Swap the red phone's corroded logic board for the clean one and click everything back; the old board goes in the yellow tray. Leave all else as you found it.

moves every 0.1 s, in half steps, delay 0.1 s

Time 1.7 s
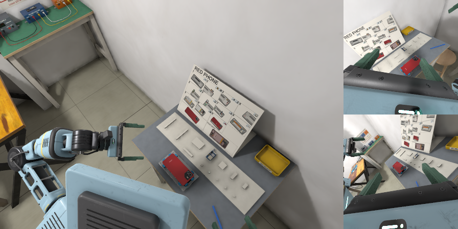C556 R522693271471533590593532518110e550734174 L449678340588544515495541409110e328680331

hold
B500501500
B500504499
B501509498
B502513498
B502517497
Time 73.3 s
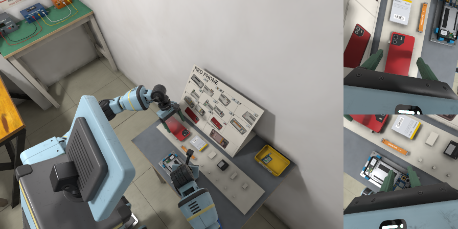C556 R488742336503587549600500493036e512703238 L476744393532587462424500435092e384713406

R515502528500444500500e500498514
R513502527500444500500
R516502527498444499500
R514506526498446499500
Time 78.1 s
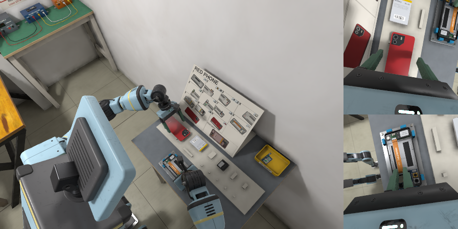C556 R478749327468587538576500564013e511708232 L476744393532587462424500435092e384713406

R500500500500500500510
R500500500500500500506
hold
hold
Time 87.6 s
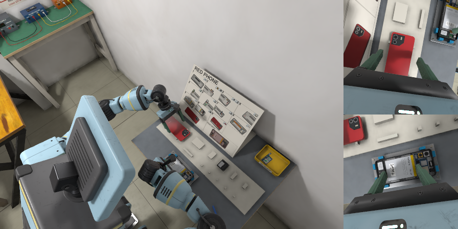C556 R471749336538586533566499425078e506705266 L476743393532587462424500435092e384713406

hold
R500510500
R500514500
R500516500499500502500
R500520500
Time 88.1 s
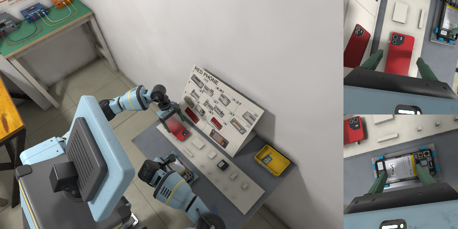C556 R471749336539586533566500425078e506706266 L476743393532587462424500435092e384713406

R500524500
R500528500
hold
hold
R500514500
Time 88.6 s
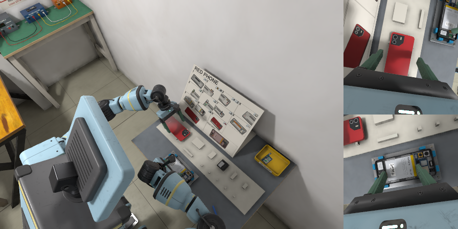C556 R471749336539586534565500424078e506706266 L476743393532587462424500435092e384713406

R500504500497500505510
R498502499498500503508
hold
hold
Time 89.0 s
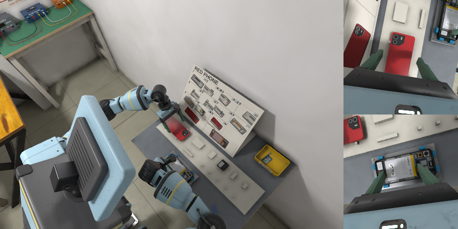C556 R471749336538587533565500424086e507706265 L476744393532587462424500435092e384713406

R502498501
R507482500
R519464500e506472490
R548466502e512472470
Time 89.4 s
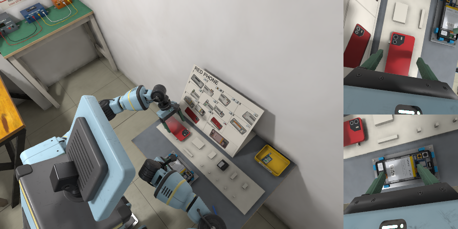C556 R472747336538587533566500425086e507705265 L476744393532587462424500435092e384713406

R578478504500500500480e515482450
R597488504
R602494503
R602498503
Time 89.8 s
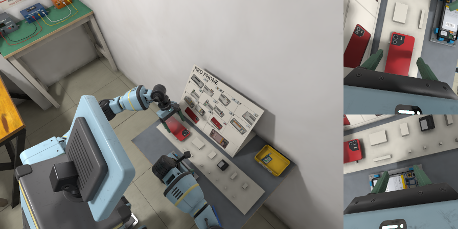C556 R490742337538587533566500425066e510701256 L476743393532587462424500435092e384713406

R601498505500500500500
R601500505
R599504504
R598508503
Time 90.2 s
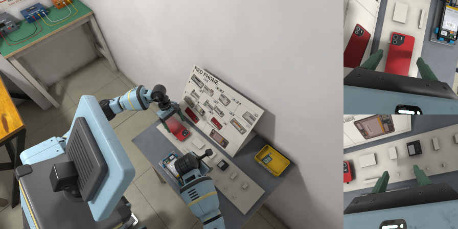C556 R512742338537587533566500425066e511701247 L476744393532587462424500435092e384713406

R589510502
R570516502e502500494
R548522502
R523514501
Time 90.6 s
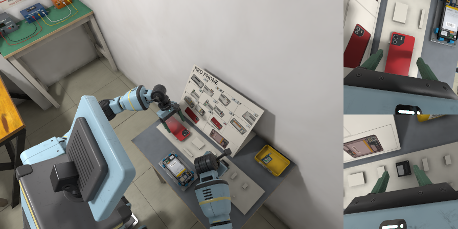C556 R529746339538587533566500425066e512702244 L476744393532587462424500435092e384713406

R507504500
R500500500
hold
hold
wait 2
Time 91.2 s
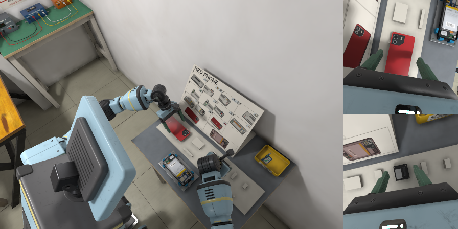C556 R531747339538587533566500424066e512702244 L476744393532587462424500435092e384713406

R497500501
hold
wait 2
R503512502498500499488
R505522503
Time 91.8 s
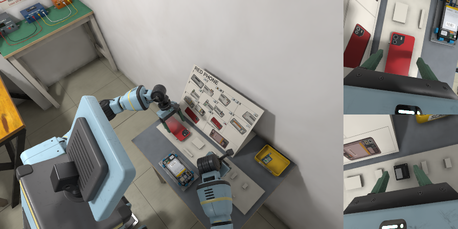C556 R531747339538587533566500424066e512702244 L476744393532587462424500435092e384714406

R503522502499498502500
R502516501
R500508500
hold
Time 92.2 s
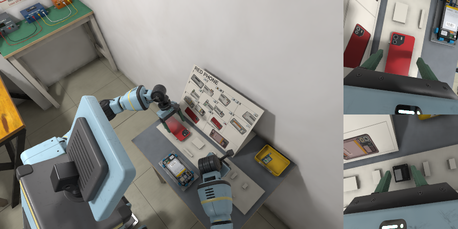C556 R531751339537587533566500425054e511704245 L476744393532587462424500435092e384714406

hold
hold
R500500500500500500485
hold
hold
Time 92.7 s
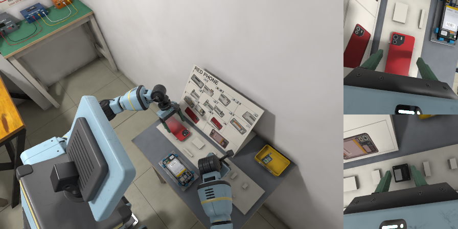C556 R531751339537587533566500425046e511704245 L476744393532587462424500435092e384714406

hold
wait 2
R500488500
R498474499
R488464497
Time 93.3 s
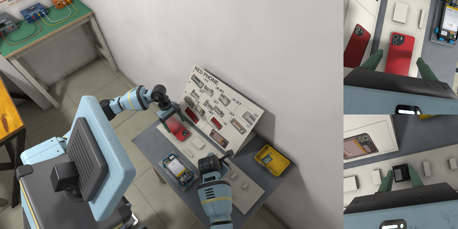C556 R531750339537587533566500425042e511704245 L476744393532587462424500435092e384714406

R474462493
R449472484500502500500
R425484476
R413492473e501492487
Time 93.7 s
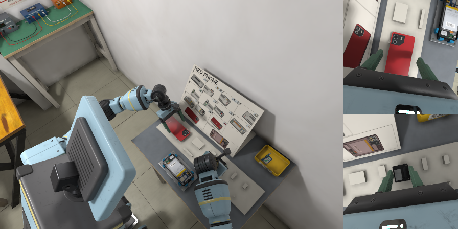C556 R525743337537587533566500425042e512701244 L476744393532587462424500435092e384714406

R408496473500500500500e501492491
R407500472
R407504472
R408506473
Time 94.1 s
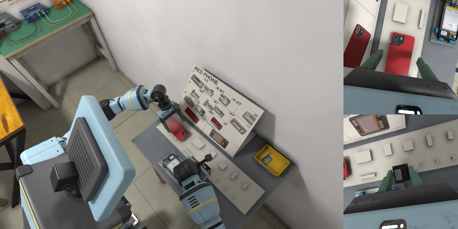C556 R506742331538587533566500425042e512700242 L476743393532587462424500435092e384713406

R415510474
R430514479e498504522
R448518486e497504519
R468520491e499510513
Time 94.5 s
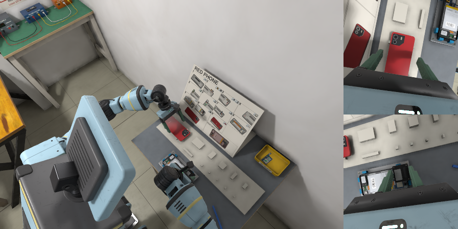C556 R488743325538587532566499425042e511702245 L476744393532587462424500435092e384713406

R482522495500500500500e500510507
R492516497e501506503
Re500500500
hold
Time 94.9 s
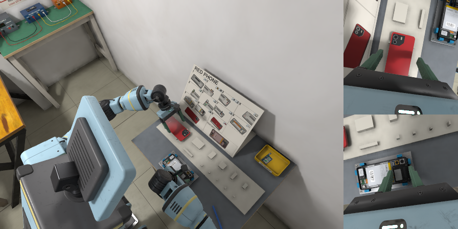C556 R483747324538587532566499425042e511703247 L476744393532587462424500435092e384714406

hold
hold
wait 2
R501500498
hold
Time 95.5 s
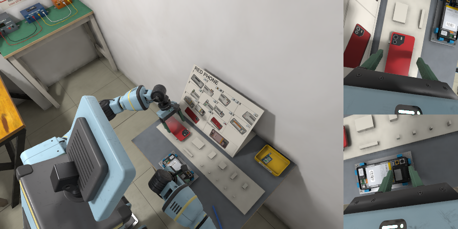C556 R483747324538587532566499425042e511703247 L476744393532587462424500435092e384713406

hold
hold
R497504501502502501500
R496506502
R496506502
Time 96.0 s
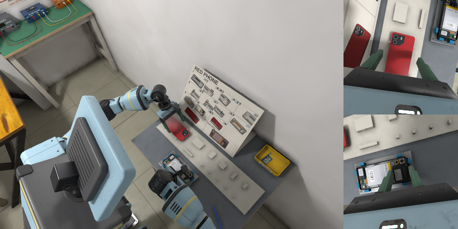C556 R483748324538587533565500424042e511703247 L476744393532587462424500435092e384713406

R500504500
R500504500
hold
R500502500
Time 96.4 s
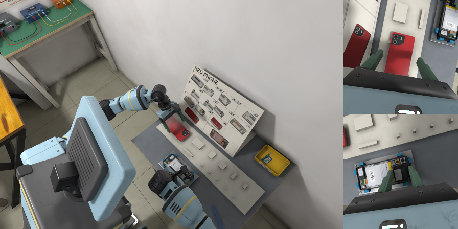C556 R482749324538587533565500424042e511704247 L476744393532587462424500435092e384713406

R500502500500500500507
hold
hold
hold
R500492500
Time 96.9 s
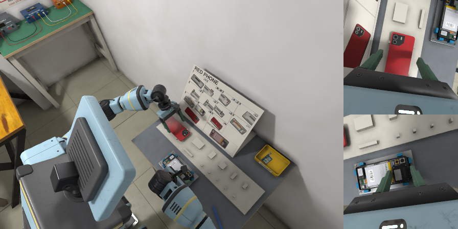C556 R483749324538587533565500424049e511704247 L476744393532587462424500435092e384713406

R500486500500500500460
R502488501500500500460
R505496503500500500460
R505504503500500500471
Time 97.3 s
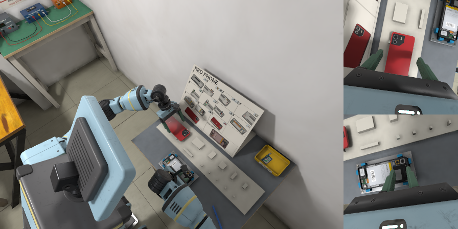C556 R483747324538587533565500424022e511703247 L476744393532587462424500435092e384713406

R502512501
R500514500
R500512500
R500512500
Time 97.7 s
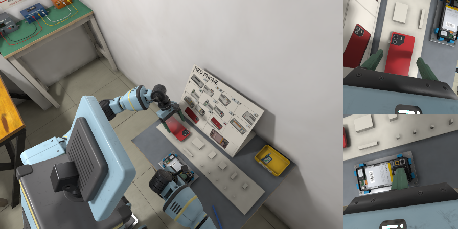C556 R483749324538587533565501424000e511704247 L476744393532587462424500435092e384713406

R500516500
R500520500
R500524500
hold
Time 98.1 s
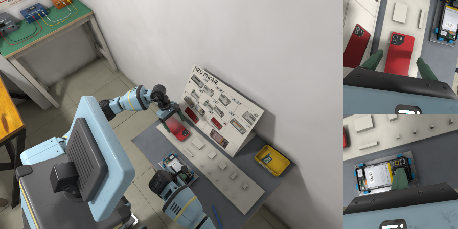C556 R483749324539586534565501424000e511705247 L476743393532587462424500435092e384713406

hold
R500512500496500502510 L503514502500498500500
R500504500498500503509 L503526502
R502500497 L501528503
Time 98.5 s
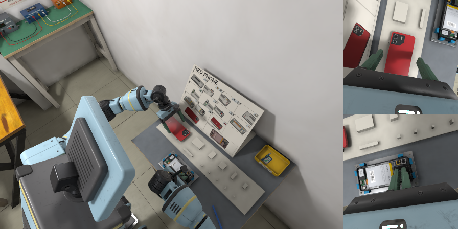C556 R483749325538586533565500424009e511705248 L476745393533587462425500434092e384714406

R503494495499498502500 L500520500
R504472490498488499500 L500514500
R506450483500478500540 L500510500
R511452464500464500540
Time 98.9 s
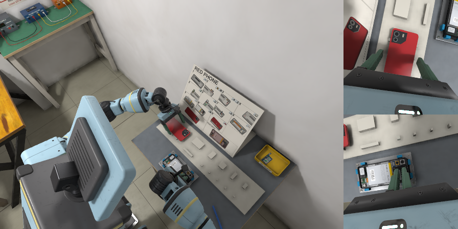C556 R483745323536586535569500428009e511704246 L477749394533587462425500434092e383716406

R517466447500454500540e497478385 L501502498
R521476437500448500529e486482366
R523484434499450502500e473490367 L500500500
R523490434499456502500e464494378
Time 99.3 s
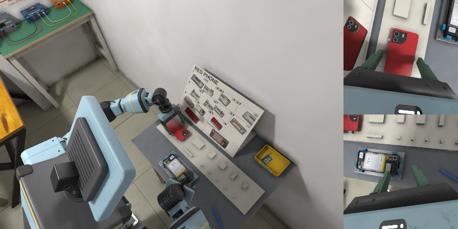C556 R488737310520586546591500460060e509698216 L477750394533587462425500434092e383716405

R521494437500466500500
R513498461500480500500
R504500486
hold
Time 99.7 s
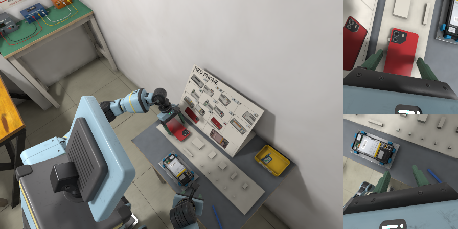C556 R491736301512586549597500475060e504698201 L476750393533587463425500434092e383716405

hold
L500500500500500500460
L500500500500500500460
L500500500500500500460
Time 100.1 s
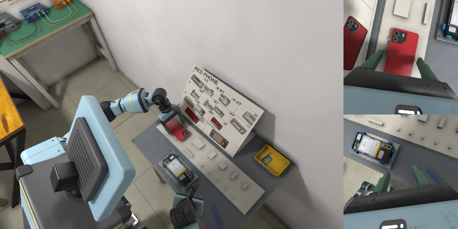C556 R491736301512586549597500475060e504698201 L477750394533587462425500434085e383716405

L500500500500500500460
L500500500500500500490
L500500500500500500490
L500500500500500500490
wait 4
L500486500
L499472497
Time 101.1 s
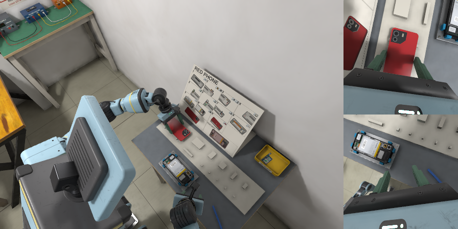C556 R491736301512586549597500475060e504698201 L476750394533587462425500434074e383716405

L501460484
L501458465
L501468434
L502482407
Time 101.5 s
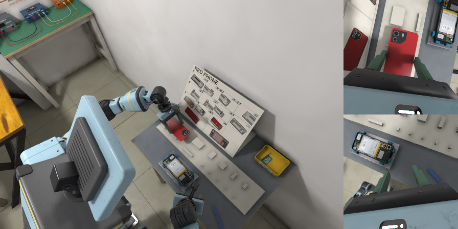C556 R491736301512586549597500475060e504698201 L477741388533587463425500434074e384713406

L501494394
L502498392
L502500392
L501500394
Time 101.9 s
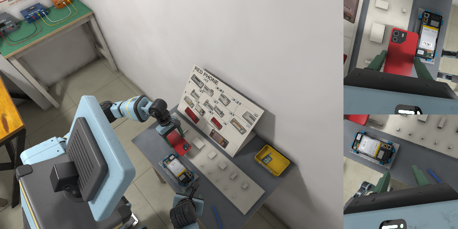C556 R491736301512586549597500475060e504698201 L477740365533587463425500434074e387715404

L501504397
L502510400
L501516416
L500520436
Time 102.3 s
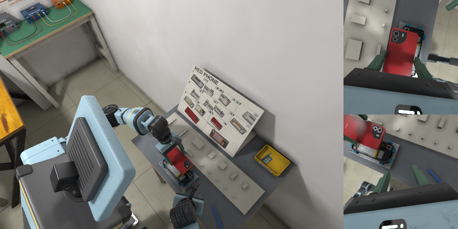C556 R491736301512586549597500475060e504698201 L478741343532587463424500434074e394716399

L500524462
L500526481
L502516494
hold
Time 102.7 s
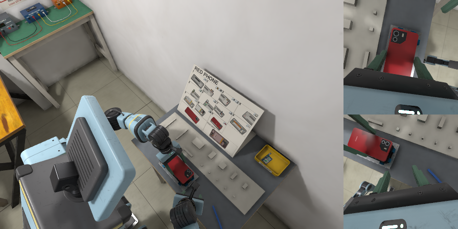C556 R491736301512586549597500475060e504698201 L478747336532587462424500434074e397719396

hold
hold
L498502496
L497504493
L498506496
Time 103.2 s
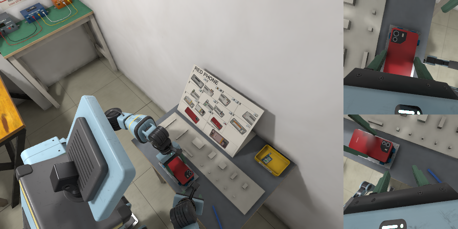C556 R491736301512586549597500475060e504698201 L478747335533587462425500434074e397720396

L498506499
hold
L500504500
hold
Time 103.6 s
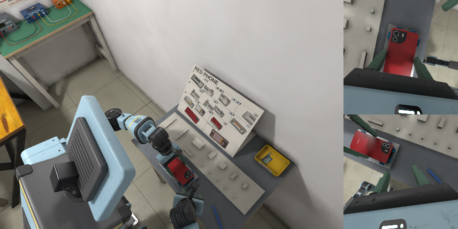C556 R491736301512586549597500475060e504698201 L478748335533587462424500434074e397720396

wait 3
L500500500
L500502500
hold
L500504500
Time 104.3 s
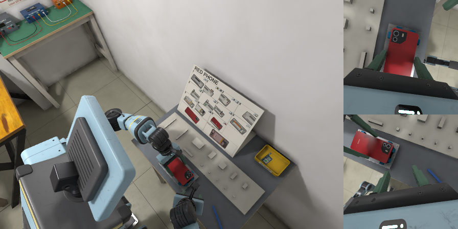C556 R491736301512586549597500475060e504698201 L478748335533587462424500434074e397721395

L500508500
L500512500
L500518500
L500524500
L500528500
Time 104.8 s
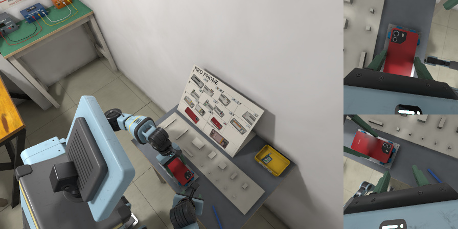C556 R490736301512586549597500475060e504698201 L478749335533586462424500434074e396721395

L500528500
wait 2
L500514500
L499504502502500501518
L499500502502500501500
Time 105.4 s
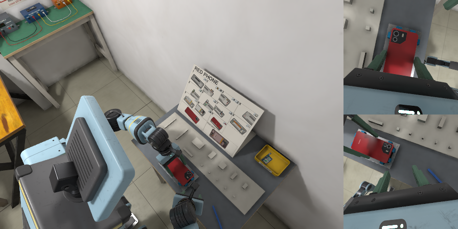C556 R490736301512586549597500475060e504698201 L478749335533586462424500434074e396721396

hold
hold
L498496499
L495478504
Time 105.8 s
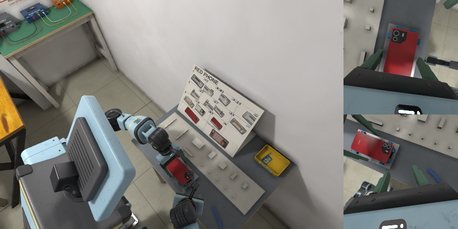C556 R491736301512586549597500475060e504698201 L477749335533586462424500434092e396721396

L486458510
L467444526
L444444540
R500500500 L429454552
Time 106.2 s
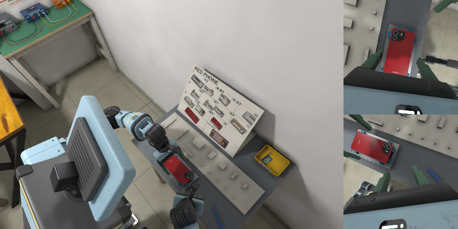C556 R491736301512586549597500475060e504698201 L474741338533587462424500434092e394718398

L421470557
L422484555e422490541
L432492547
L458498528
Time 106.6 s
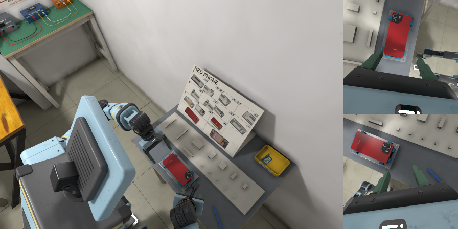C556 R491736301512586549597500475060e504698201 L458734349533586462425501434092e379715408

hold
hold
L502500501
hold
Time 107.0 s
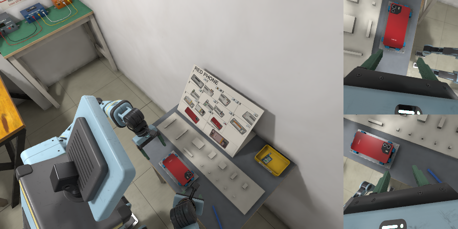C556 R491736301512586549597500475060e504698201 L452733353533586462424500434092e373715410

hold
hold
hold
hold
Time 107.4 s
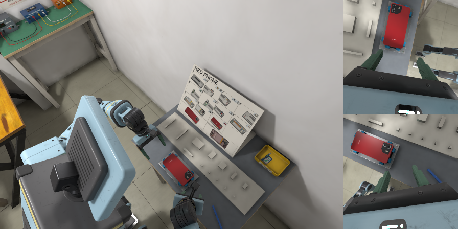C556 R491736301512586549597500475060e504698201 L452733353533586462424500434092e373715410

hold
hold
hold
hold
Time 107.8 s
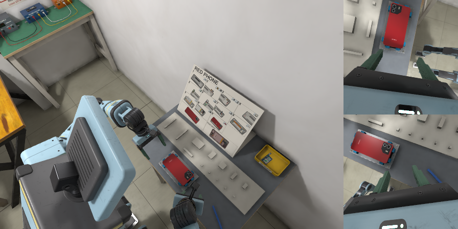C556 R491736301512586549597500475060e504698201 L452733353533586462424500434092e373715410

hold
hold
hold
hold
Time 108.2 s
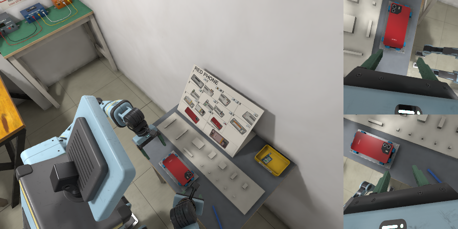C556 R491736301512586549597500475060e504698201 L452733353533586462424500434092e373715410

done
